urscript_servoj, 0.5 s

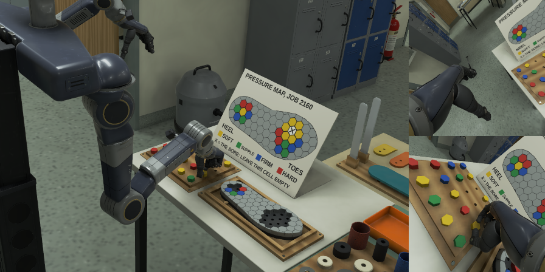R joints 11 9 -18 98 15 -71 -20, 483 -123 870, 0 0 -100, 89 45 0, 8, tips 17 30 107, 18 61 109, 6 45 65, -10 42 58, -22 41 53. L joints 58 78 -56 112 63 -100 40, 473 251 1170, 0 0 -100, -100 0 0, 96, tips 15 12 123, 21 -106 124, 4 -106 125, -13 -107 122, -28 -104 102. Torso joints 654. Base. Camera -508 -1211 1846, 58 65 -49, 76 -64 6
servoj([0.1992, 0.1562, -0.3072, 1.7063, 0.2636, -1.2457, -0.3495]) # right
rq_move(233) # right
set_thumb([0.017, 0.030, 0.107]) # right
set_index([0.018, 0.061, 0.109]) # right
set_middle([0.006, 0.045, 0.065]) # right
set_ring([-0.010, 0.042, 0.058]) # right
set_little([-0.022, 0.041, 0.053]) # right
servoj([1.0135, 1.3649, -0.9694, 1.9585, 1.1026, -1.7369, 0.6896]) # left
rq_move(0) # left
set_thumb([0.015, 0.012, 0.123]) # left
set_index([0.021, -0.106, 0.124]) # left
set_middle([0.004, -0.106, 0.125]) # left
set_ring([-0.013, -0.107, 0.122]) # left
set_little([-0.028, -0.104, 0.102]) # left
set_torso([0.654])
set_base([0.000, 0.000, 0.0000])

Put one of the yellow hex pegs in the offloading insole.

servoj([0.2101, 0.1968, -0.2939, 1.7700, 0.2794, -1.3491, -0.3429]) # right
rq_move(255) # right
set_thumb([0.018, 0.041, 0.101]) # right
set_index([0.021, 0.048, 0.102]) # right
set_middle([0.006, 0.045, 0.063]) # right
set_ring([-0.011, 0.043, 0.056]) # right
set_little([-0.021, 0.041, 0.053]) # right
servoj([1.0136, 1.3654, -0.9687, 1.9601, 1.1034, -1.7381, 0.6909]) # left
set_base([0.000, 0.000, 0.0002])
